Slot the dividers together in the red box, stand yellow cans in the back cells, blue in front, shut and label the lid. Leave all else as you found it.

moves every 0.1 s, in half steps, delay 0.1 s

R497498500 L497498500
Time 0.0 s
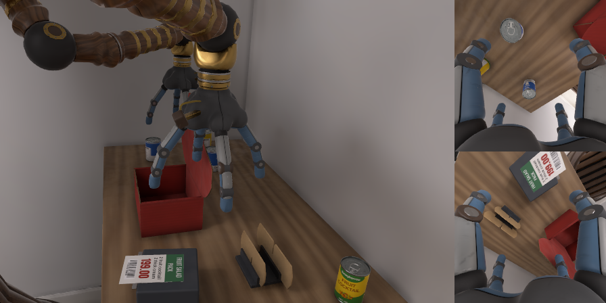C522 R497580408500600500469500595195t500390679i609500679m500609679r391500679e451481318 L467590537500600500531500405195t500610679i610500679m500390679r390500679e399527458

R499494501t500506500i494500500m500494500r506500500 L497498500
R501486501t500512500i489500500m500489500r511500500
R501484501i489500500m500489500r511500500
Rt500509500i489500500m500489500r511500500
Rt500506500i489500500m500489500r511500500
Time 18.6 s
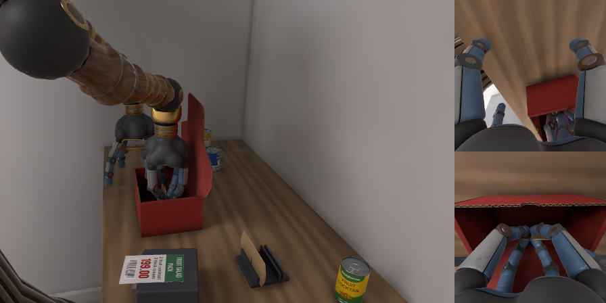C522 R466623460499600499547501588010t500486679i514499678m499515679r484501679e442513368 L441621495509599492567500574195t500610679i610500679m500390679r389500678e395486429

Rt500486500i513501501m501513500r487499500 Lr505500502
Rt500491500m501509501r491500501
Ri506500501 Lr506500502
Rm500501501
hold
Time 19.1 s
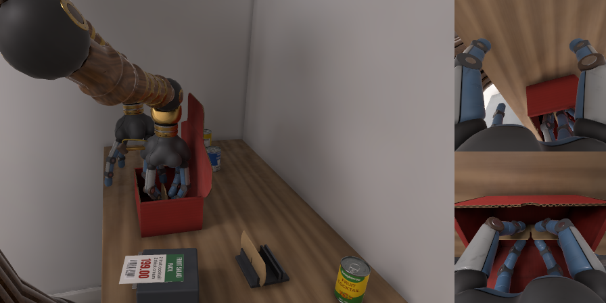C522 R466623460499600499547501588036t500472678i527500679m500528679r472500679e442513368 L441621495510599492567500574195t500610679i610500679m500390679r390500679e395486428

hold
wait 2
R497496500
R497484500
R499468501
R500442497
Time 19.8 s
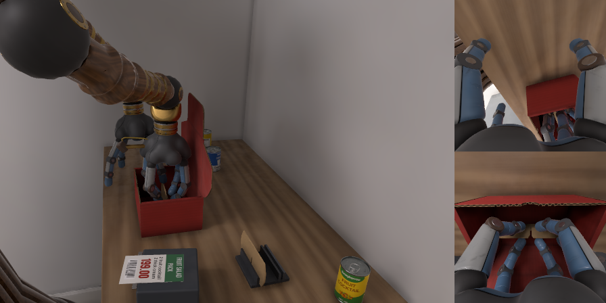C522 R465620460499600499547501588036t500472678i528500679m500528679r472500679e442513367 L441620495510599492567500574195t500610679i610500679m500390679r390500679e395486428

R503426489e522476471
R511436466
R518458440501500501500
R526480415503500503500 Lr506500502
R532494400504498501500
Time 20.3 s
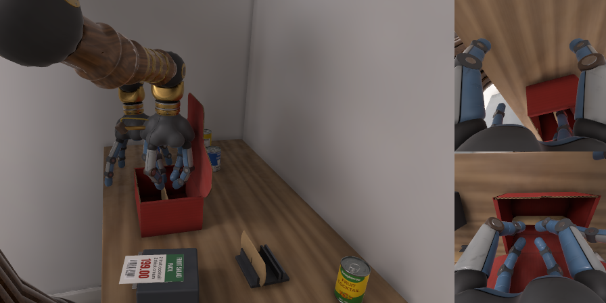C522 R469606450499600500547500588036t500472678i528500679m500528679r472500679e445507355 L441621495510599492567500574195t500610679i610500679m500390679r390500679e395486428

R532498397
R533498396501500501500e487464424
R532498397503500503500e484460427
R533498399504500501500e480462431
R533500399504500501500 L496502502
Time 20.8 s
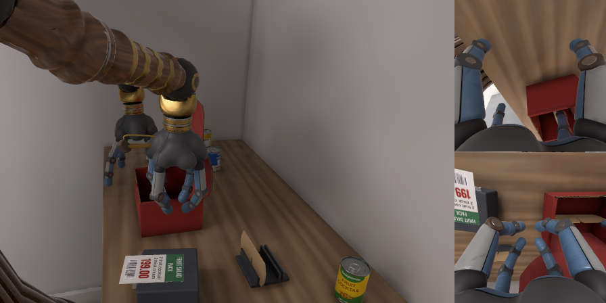C522 R479605418498600505546497589036t500472678i528500679m500528679r472500679e438496329 L441620494510599492567500574195t500610679i610500679m500390679r391500679e395486429

R533500399
R538498411503498500500
R545498430503498500500 Lr505500502
R562498473504500501500
R578500517
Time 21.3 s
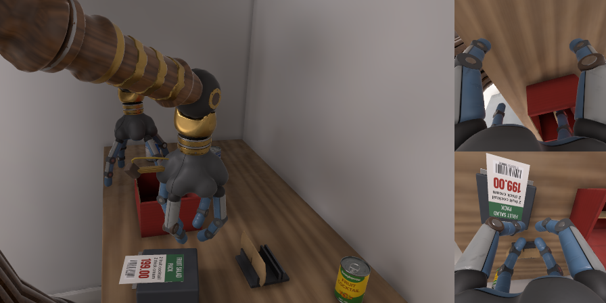C522 R490606398497600508546494589036t500472678i528500679m500528679r472500679e434490319 L440620494510599492567499574195t500610679i610500679m500390679r391500679e395486429

R587500545503500500500e564502561
R592500554503500500500 Lr504500502
R592498554503500500500
R583498552504500498500
R549498533
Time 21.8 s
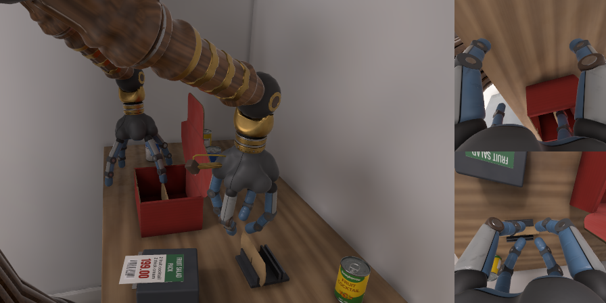C522 R515606410495599512546492589036t500472678i528500679m500528679r472500679e450490335 L441621495510599492567500574195t500610679i610500679m500390679r389500679e395486429

hold
R496496502 Lr506500502
hold
Lr506500502
hold
